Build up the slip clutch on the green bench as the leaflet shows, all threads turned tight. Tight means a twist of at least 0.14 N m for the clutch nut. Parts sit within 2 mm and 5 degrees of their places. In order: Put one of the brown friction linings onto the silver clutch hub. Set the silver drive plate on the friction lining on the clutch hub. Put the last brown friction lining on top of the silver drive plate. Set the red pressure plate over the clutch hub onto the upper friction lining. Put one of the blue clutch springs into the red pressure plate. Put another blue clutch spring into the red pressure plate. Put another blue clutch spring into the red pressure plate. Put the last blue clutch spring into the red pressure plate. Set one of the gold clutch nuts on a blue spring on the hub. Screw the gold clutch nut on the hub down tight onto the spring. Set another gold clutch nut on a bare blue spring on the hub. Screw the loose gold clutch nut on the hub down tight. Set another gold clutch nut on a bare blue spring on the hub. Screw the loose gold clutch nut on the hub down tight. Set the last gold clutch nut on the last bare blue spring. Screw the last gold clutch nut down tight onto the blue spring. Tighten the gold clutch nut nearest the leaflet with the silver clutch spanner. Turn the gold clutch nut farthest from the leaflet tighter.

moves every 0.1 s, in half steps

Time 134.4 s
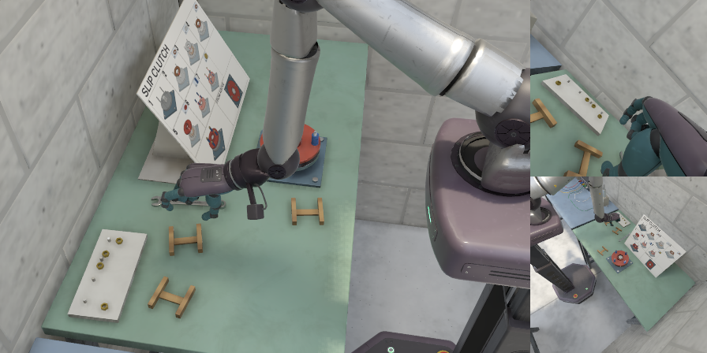C547 R458724436463593509407463497037t516510618i516580613m506544574r491540566l479539559e514599440

R447516444498490502500t500510486i501491491
R447516446498490500500t501512492i501490497
R445518446498490500500t501511497i501488499
R447520446500490498500t502511499i501495500
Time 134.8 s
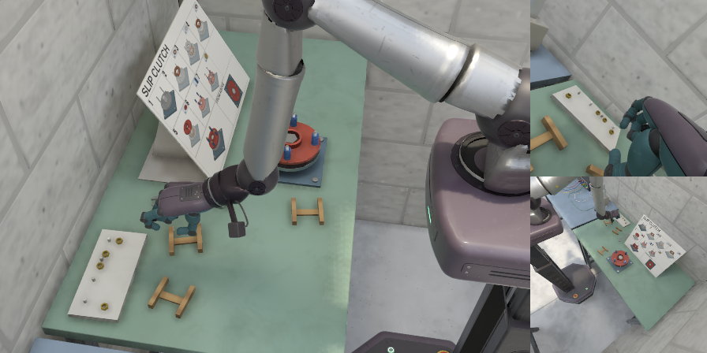C547 R449728426462592506408463492017t517523607i517568607m506544574r491540566l479539559e511603435

R445522446500490500500i501496500
R447522446500492500500t500498499i501497499
R448522448498492500500t499496500i500498500
R448522448497490497500t499500500
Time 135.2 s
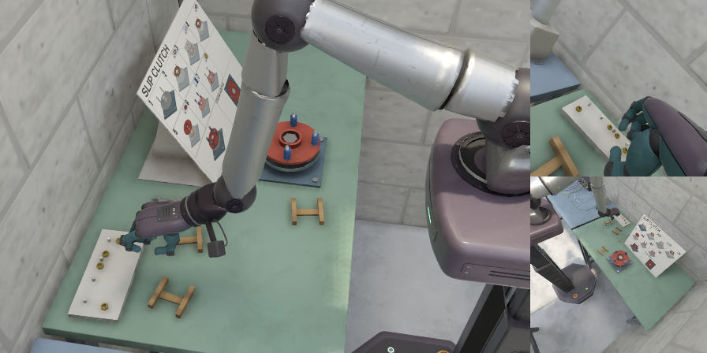C547 R440731418463593504408463488014t517525606i518565607m506544574r491540566l479539559e507609430

R446524448497490488500
R444526449499492476500t501504500
R442526449501492467500t501504499i501495499m500499499r500500499l500500499
R444526449500492461500t501501500i500500501m500499500r499500500l499500500
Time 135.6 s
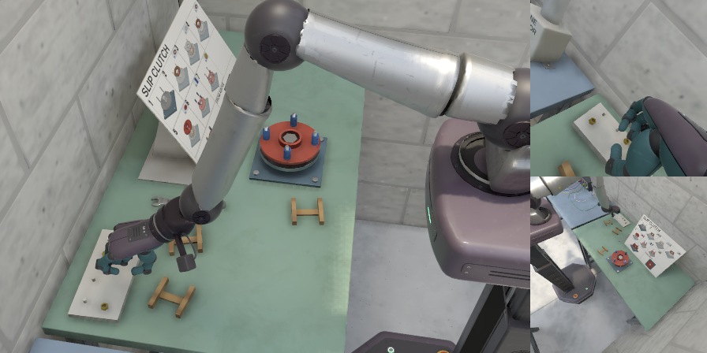C547 R430737408476597501404477482009t517529606i518563607m506544573r491540565l479539559e505613424

R446528450499492457500t500503499i500497499l500500499
R450528456499492457500t500499501i499502501m500500501l500500501
R460530466501494467500
R472530475
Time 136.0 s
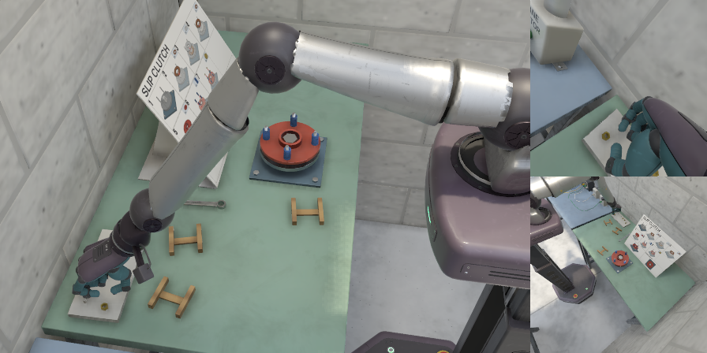C547 R422743400499600500402499478010t517529607i517564608m506543574r490540566l478539560e503621422

R486522485i500501500
hold
hold
hold
hold
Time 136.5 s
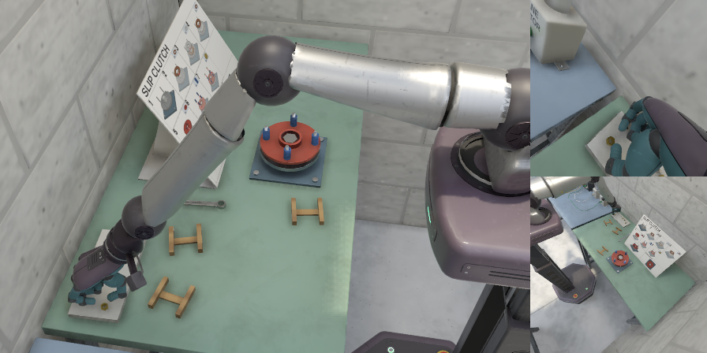C547 R420745399500600501402500478010t517529607i518565608m506543574r490540566l478539560e502625420

hold
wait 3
R503514503
R501528504498500500500
R501538504
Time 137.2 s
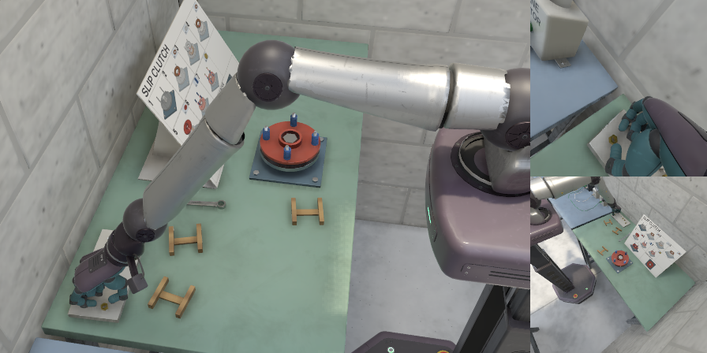C547 R421748399500600500402500478010t517529607i518565608m506543574r490540566l478539560e502627420

R501532504
R502522502
hold
hold
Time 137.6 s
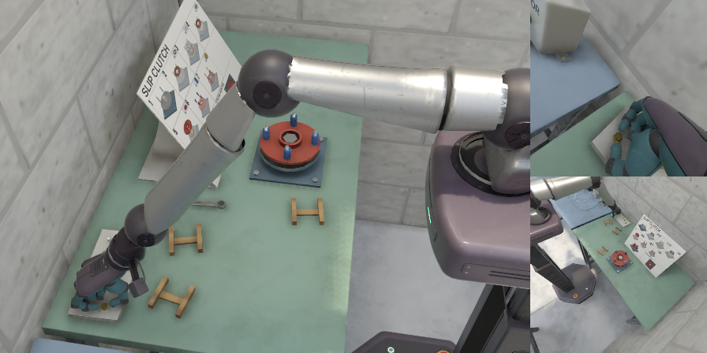C547 R420751399500600500402500478010t517528607i518565607m506543574r490540566l478539560e502632421

hold
Rt500505500i500496501
R504504499
Ri500495501
R506506499t500503500i501495500
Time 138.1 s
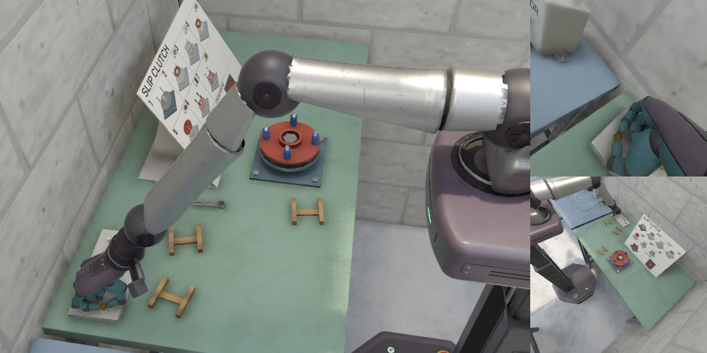C547 R420751399500600500402499478005t517532607i518562608m506543574r490540566l478539560e502632421

Ri501495500
R508506498t500498500i500498500
Rt500499499i500499499m500500499r500501499l501500499
Rm500500497r500501498l501500497
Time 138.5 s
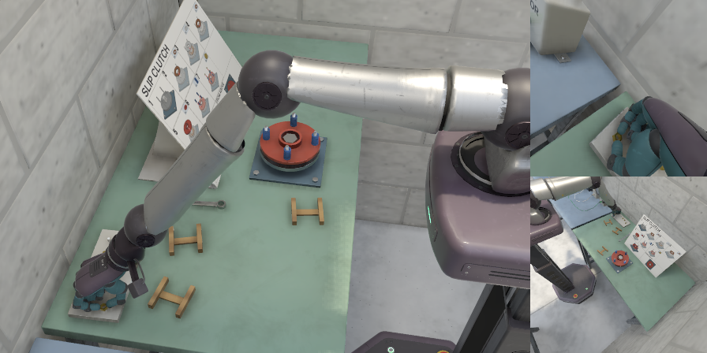C547 R420751399499600500402499478003t517533606i518559607m506543574r490540566l478539560e502632421

Rt500502499i500498500r500500497
Rt501502500m500500497r500500497
Rm500500497r500500497l500501498
hold
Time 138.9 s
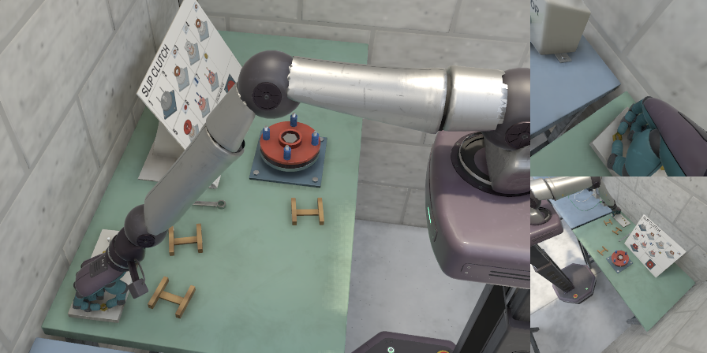C547 R420751399499600500402499478002t518533606i518558607m507543570r490540562l479539557e502632421

R502498502500500500500
R504498501
R506494501500500498500
R511474504
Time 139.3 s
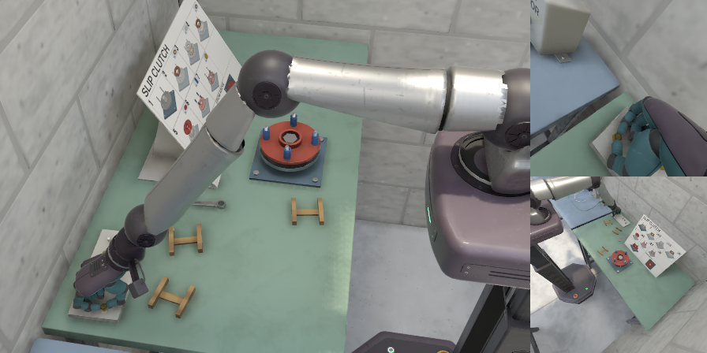C547 R420751399499600500402499478002t518533606i518558608m507543569r490540561l479540556e502632421

R515452511500502500500
R535436540503506512500
R560434569503510522500
R584442596504514530500t500502499i501497499m500500499r500501499l500500499
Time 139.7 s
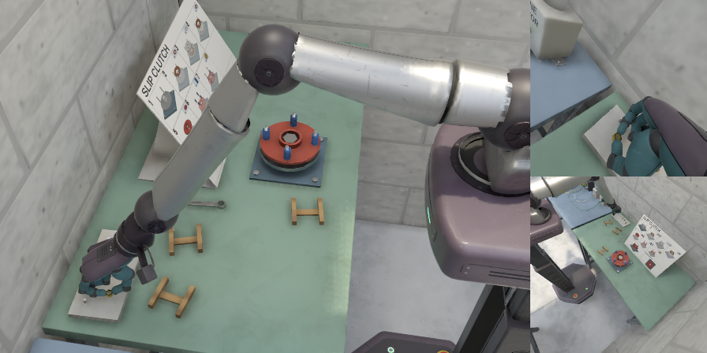C547 R423744402497600500402497480002t518533606i518558608m507543569r490540561l479540556e503619422

R595452608503518534500
R598460614503518534500
R598464614503518534500
R598466614505518532500
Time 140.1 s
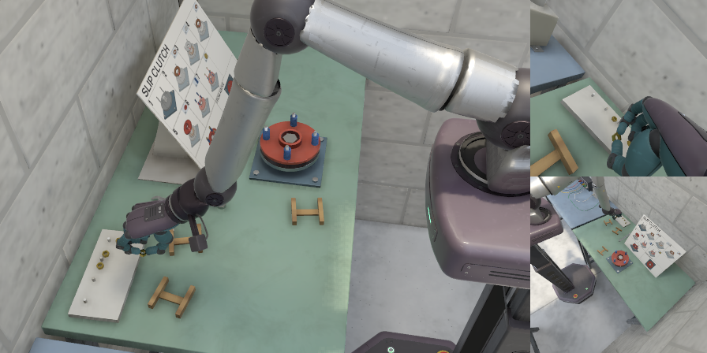C547 R440735423475597504404475491002t518534606i519558608m507543568r490541560l478540555e507608430

R598470614505518525500
R598474612506518517500
R596478614506518507500
R594480615504520501500
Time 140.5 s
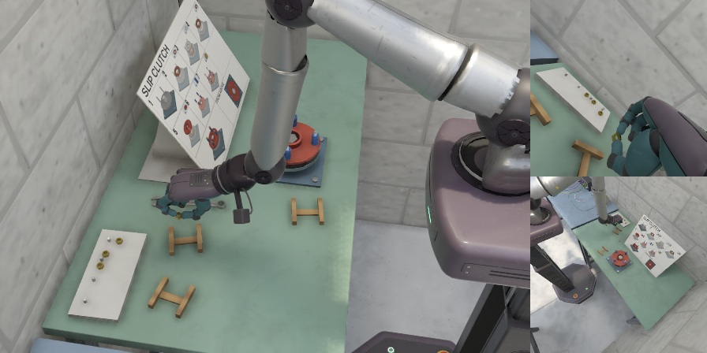C547 R456730442464593511407464500002t518534606i519558608m507543568r490541560l478540555e512605440

R594480615504520499500
R594482613503520497500
R594482613504520499500
R594482613505520497500
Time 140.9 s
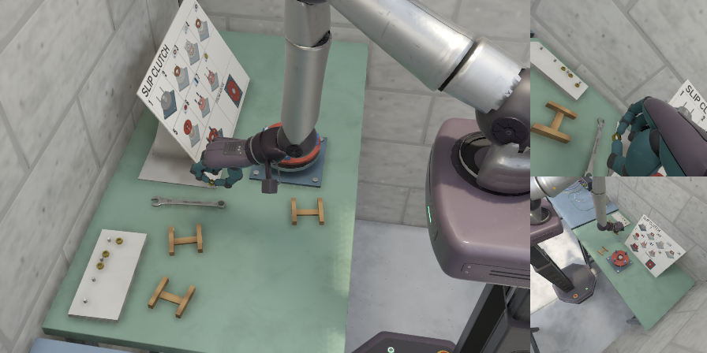C547 R472727462467593517407465510002t518534606i519558608m507543568r490541560l478540555e519601450

R594484613505518497500
R592484615501518494500
R594488615494518489500
R593492617488520484500
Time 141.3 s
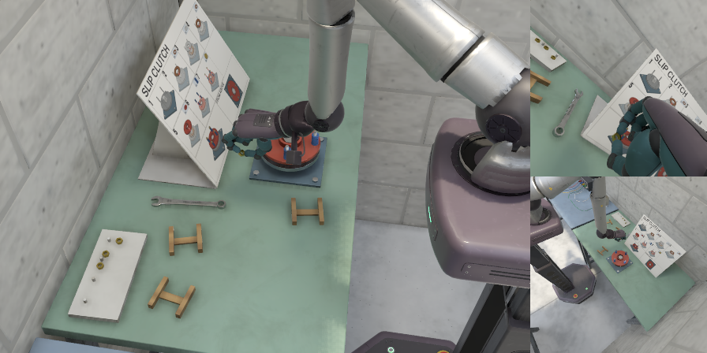C547 R488724482472594521407468520002t518534606i519558608m507543568r490541560l478540555e527597459

R593494617481520479500
R591498618478518474500
R589498618476518472500
R585500611476518473500
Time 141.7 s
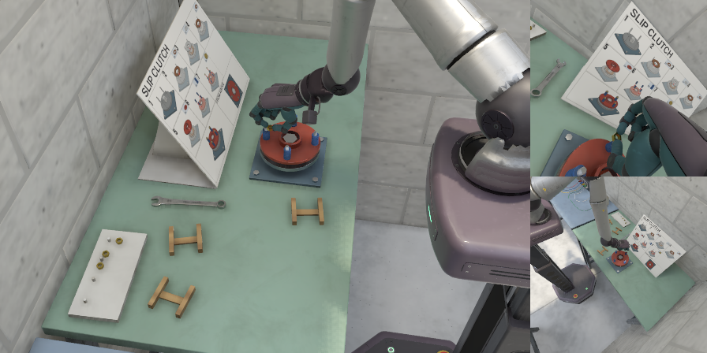C547 R503724502487598511407484533002t518534606i519558608m507543568r490541560l478540555e539593467

R577502600476518474500
R562508579484514481500
R547514557491508488500
R529514531
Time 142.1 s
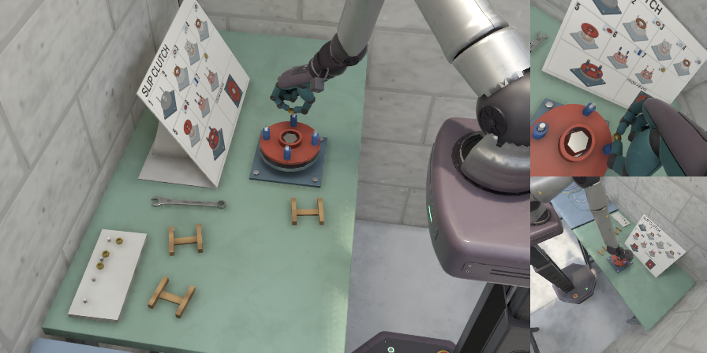C547 R515726517499600501409499542002t518534606i519558608m507543568r490541560l478540555e549593474

R515506513
hold
hold
hold
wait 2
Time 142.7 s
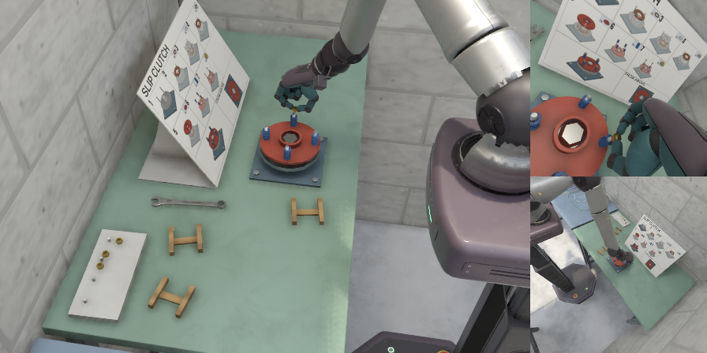C547 R517727519500600500409500542002t518534606i519558608m507543568r490541560l478540555e550594476

R499498494
hold
hold
hold
hold
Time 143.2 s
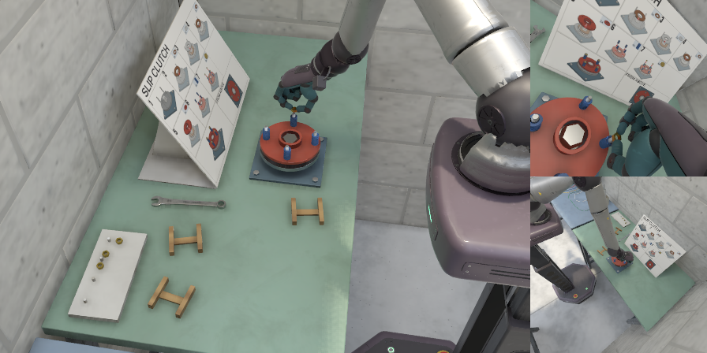C547 R516727518500600500409500542002t518534606i519558608m507543568r490541560l478540555e549594475

R502506500
R502512500
R502516500
R502512500
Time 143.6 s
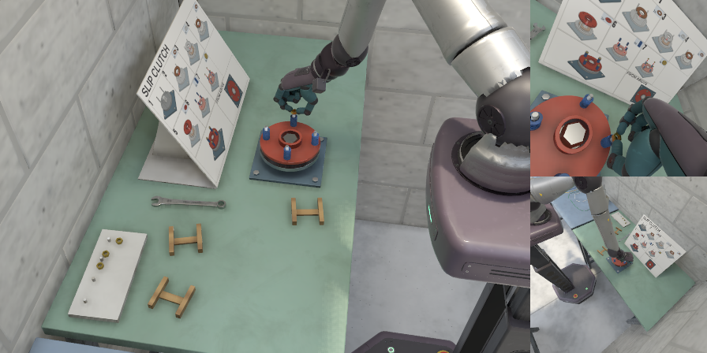C547 R516729518500600500409500542002t518534606i519558608m507543568r490541560l478540555e549596476

R502508498
R502506498
R502506498
R502506498
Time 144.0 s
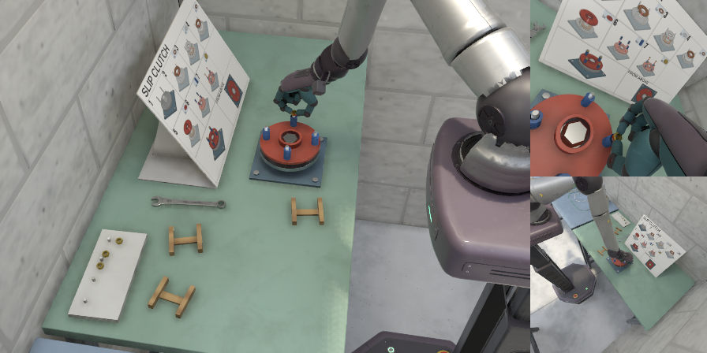C547 R516730518500600500409500542002t518534606i519558607m507543568r490541560l478540555e549597477

hold
hold
R502502500
hold
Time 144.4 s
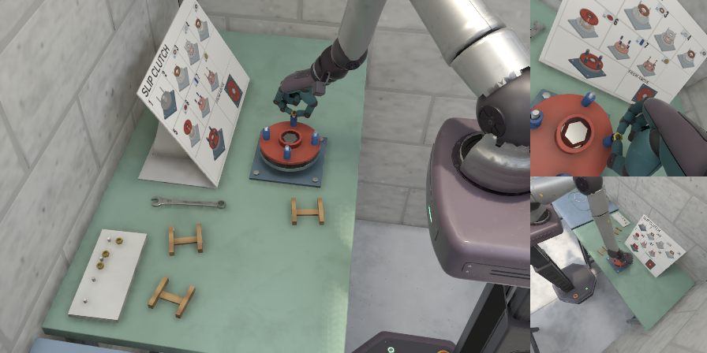C547 R516730518500600500409500542001t518534606i519557607m507543568r490541560l478540555e549597477

hold
hold
R502498498
hold
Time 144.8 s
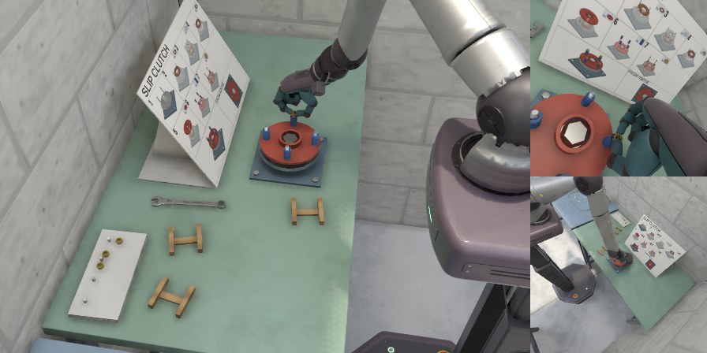C547 R516730518500600500409500542001t518534606i519557607m507543568r490541560l478540555e549598477

hold
hold
Rt500501500i500499500
Rt500501500
Rt500498500i500502500
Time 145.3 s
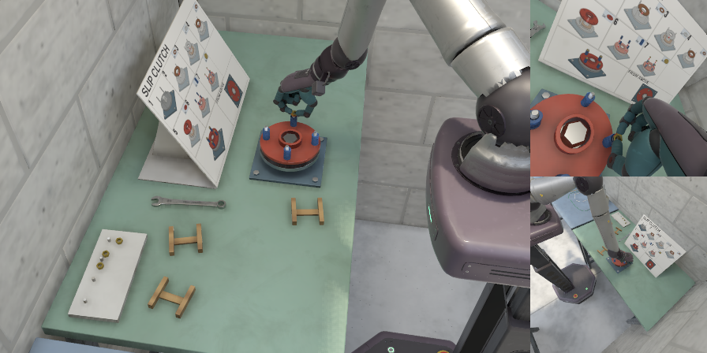C547 R516730518500600500409500542001t518534606i519557607m507543568r490541560l478540555e549597477

Rt500495501i500504500
Ri500505500
Rt500498500i499505500
Rm500500503r500500502l500500502
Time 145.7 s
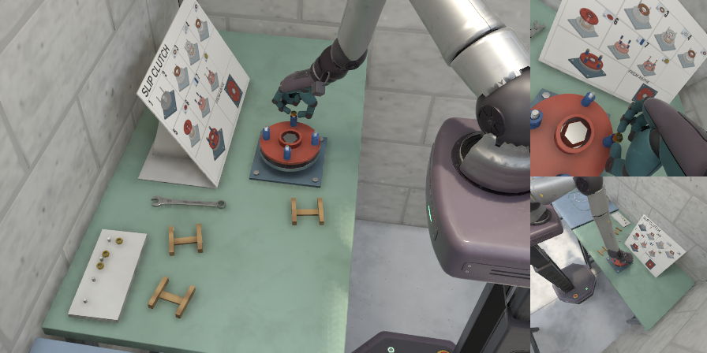C547 R516731518500600500409500542008t518529607i519562607m507543568r490541560l478540555e549598477

Rt500500499i499502500m500500505r500499503
Rr500499504l500500503
Rm500500503r500499503
Rr500500502
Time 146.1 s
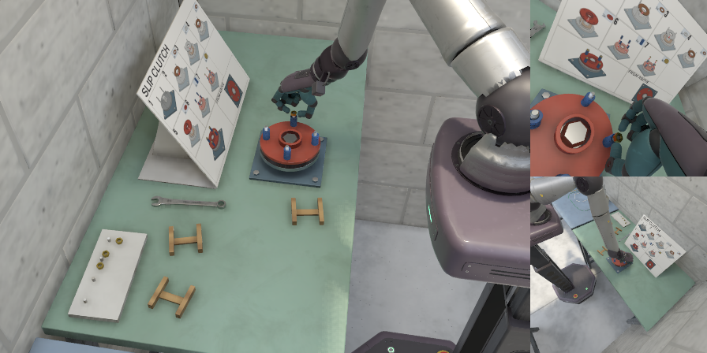C547 R516730518500600500409500542009t518529606i518564608m507543573r490540565l478540558e549598477

Rr500500502l501500501
Rm500500501
hold
R503498497l500499501
R514500491
R530500485
R528500498
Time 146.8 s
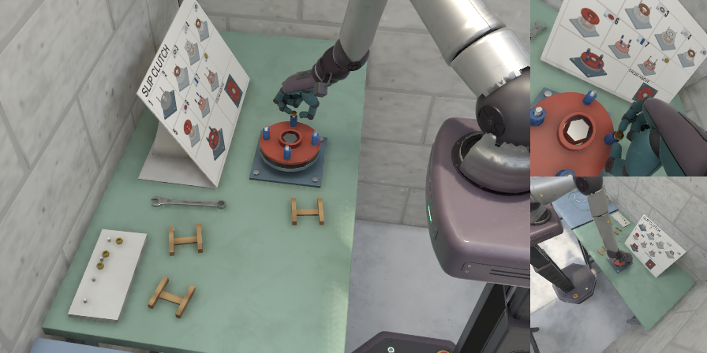C547 R518730517500600500409500542010t518529606i518566608m507543574r490540566l478539559e549597477

R514500517
R491502526
R468502521i500495499
R457498499
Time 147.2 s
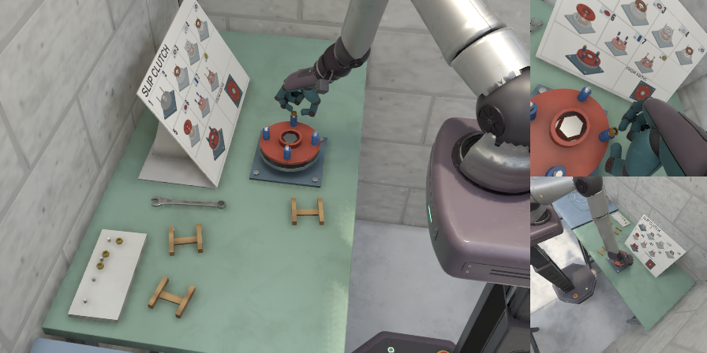C547 R517731521500600500409500542009t518529606i518564608m507543574r490540566l478539559e550599478

R464498477i500499500
R490498461i500501500
R511500455500500502500
R531500471t503503499
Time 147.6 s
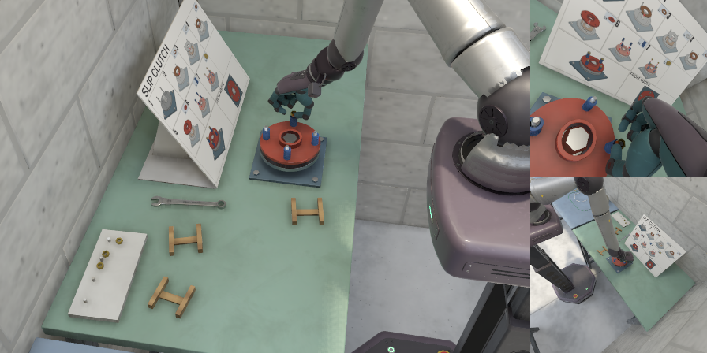C547 R514731516500600500409500542010t517529606i518564608m507543574r490540566l478539559e547598476

R548500496t501501500
R537498519t499500500
R516498535t499500500
R493498542
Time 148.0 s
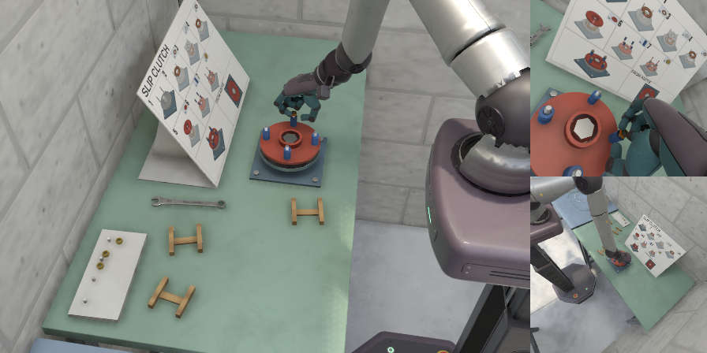C547 R518731517500600501409500541011t518530606i518568609m507543574r490540566l478539559e549597477

R472500533i500496499
R460498503
R464498477
R490498461
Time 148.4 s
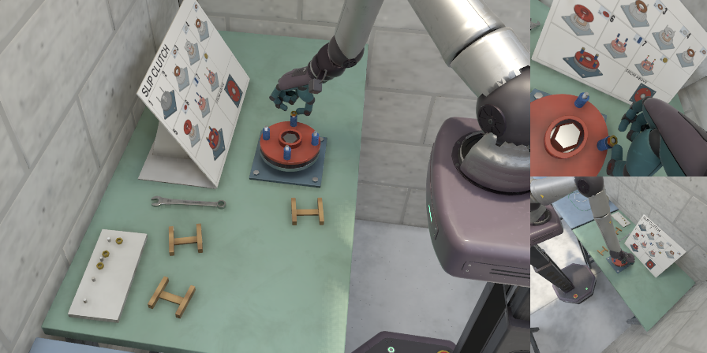C547 R515731521501600501410500543011t514528607i518564608m507543574r490540566l478539559e548599477

R510500453
R530500469t505503499i500501500
R546498494t502501500
R537498521
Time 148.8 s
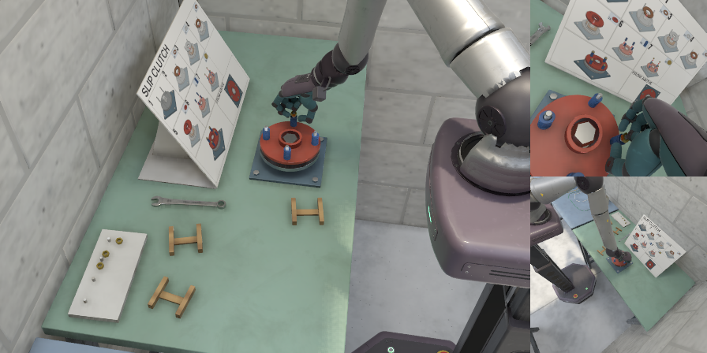C547 R516731515500600500409500542009t518530606i518564608m507543574r490540566l478539559e548597476

R516498535t499500500
R493500542i499497500
R472500531i499495499
R460500503
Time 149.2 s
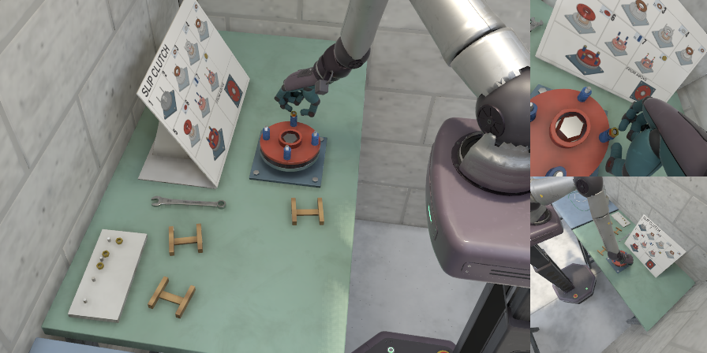C547 R517731521500600500409500542009t517530606i517565608m507543574r490540566l478539559e549599478

R466498477i500500499
R490498461i500501500
R513498454t503502500
R530498469t504502499
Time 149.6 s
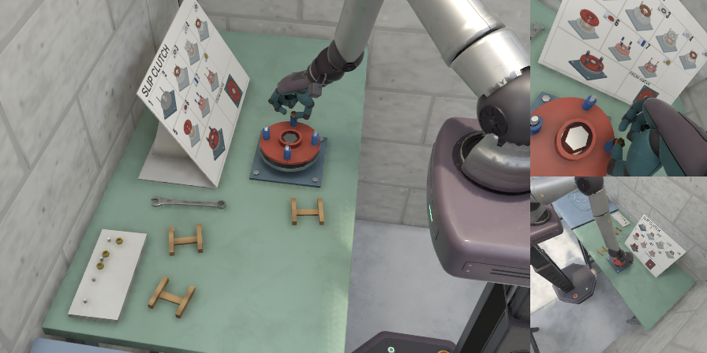C547 R514731517500600500409500542010t517529607i518565608m507543574r490540566l478539559e547598476

R546500494
R535498519
R516498535t499500500
R495500542i499497499
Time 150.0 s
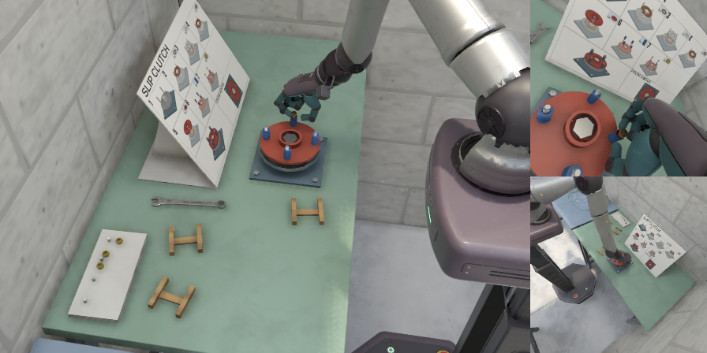C547 R518731517500600501409500542011t518530606i518568609m507543574r490540566l478539559e549598477

R472500531
R460500503
R464498477
R490498461t501500500
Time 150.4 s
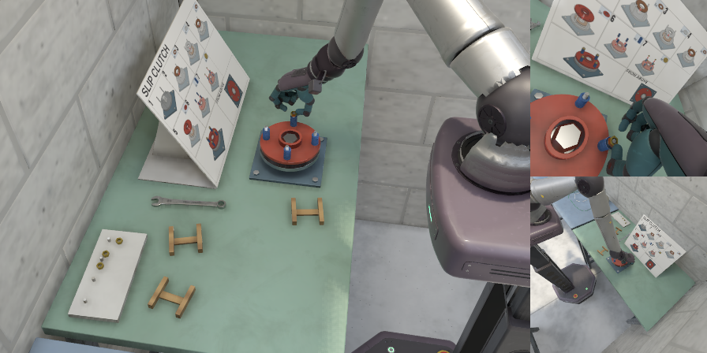C547 R514731521500600500409500543011t515528607i518564608m507543574r490540566l478539559e548599477

R513498454
R530498469t505502499
R546498494t502501499
R535498519t500501499
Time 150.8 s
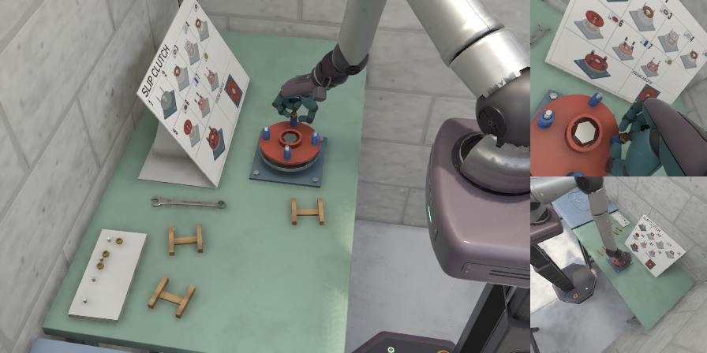C547 R517731515500600500409500542010t518529606i517565608m507543574r490540566l478539559e548597476

R516498537t499500500
R495500544i500498500
R475500534
R462500502
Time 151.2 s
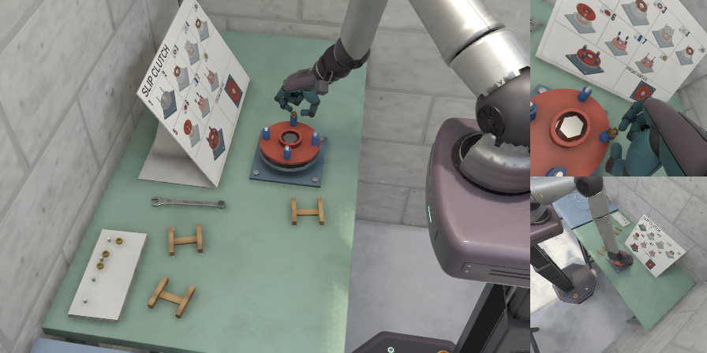C547 R518731520500600501409500542010t518529606i517565608m507543574r490540566l478539559e549599478

R464498477
R477498470
hold
Rt504503499
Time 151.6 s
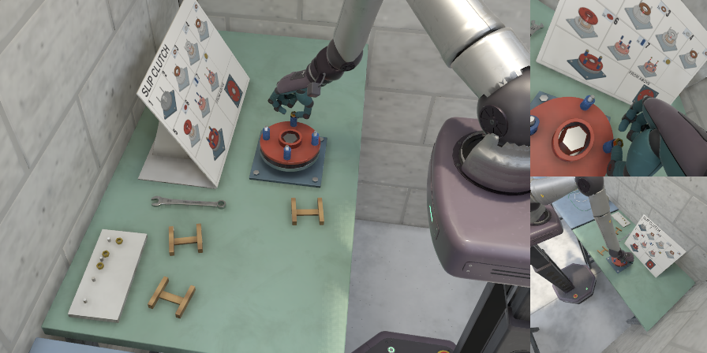C547 R514731518500600500409500542012t516527608i518564608m507543574r490540566l478539559e547599476

Rt503503498
Rt501504498
hold
hold
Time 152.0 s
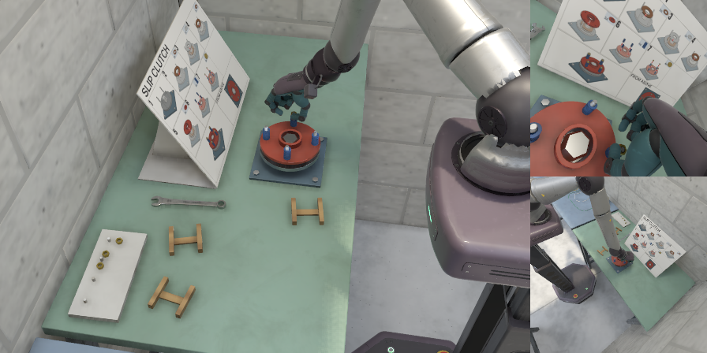C547 R512731517500600500409500542010t519528607i518564608m507543574r490540566l478539559e546599476

R517498486
R532498477t499503499
R548498484t498503499
R547498500t499499500
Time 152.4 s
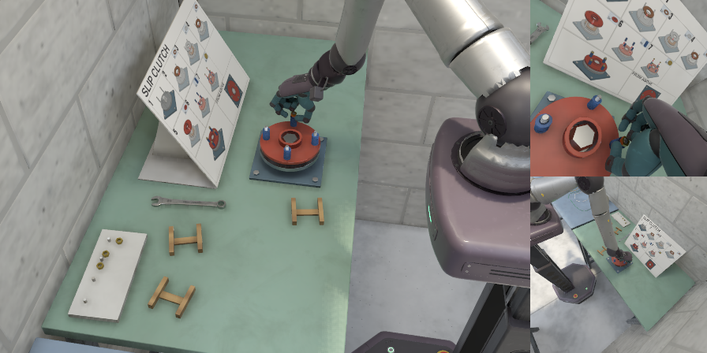C547 R516731515500600501409500542007t518531606i518564608m507543574r490540566l478539559e547598476

R531498522t499498501
R512500538
R491500543
R469500529i500496498
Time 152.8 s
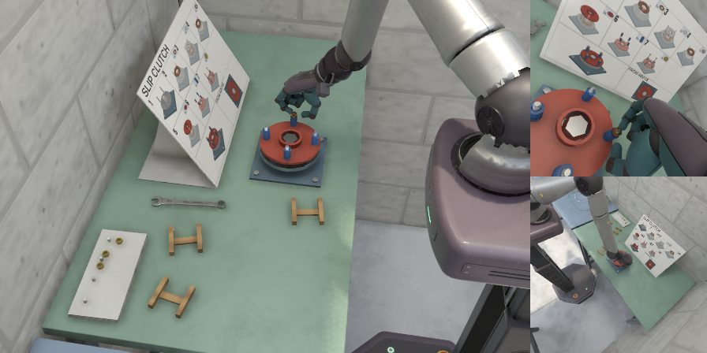C547 R518731520500600501409500542009t517530606i518565608m507543574r490540566l478539559e549599477

R461498498
R467498472i500500499
R495498458i500501501
R517498455t503502499i500501501
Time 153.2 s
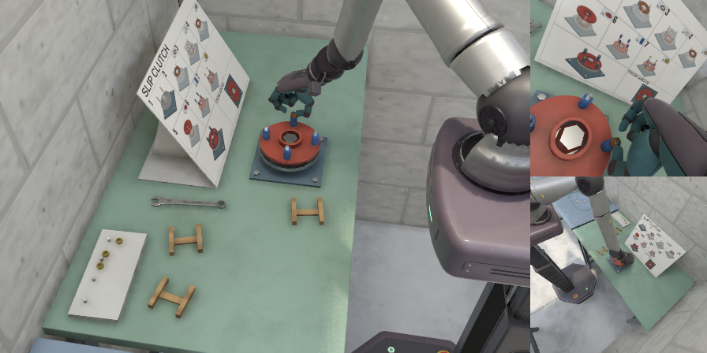C547 R514731520501600500410500543011t514528607i518564607m507543574r490540566l478539559e547599476

R533500474t504502499
R545500499t501501500
R532498524
R510498537
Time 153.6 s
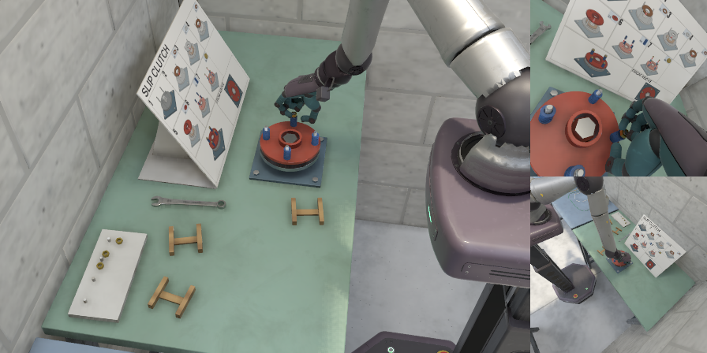C547 R518731516500600500409499542010t518530607i518567609m507543574r490540566l478539559e548598476

R488498539i499497499
R468500523i500496499
R460498496i500498499
R470498474
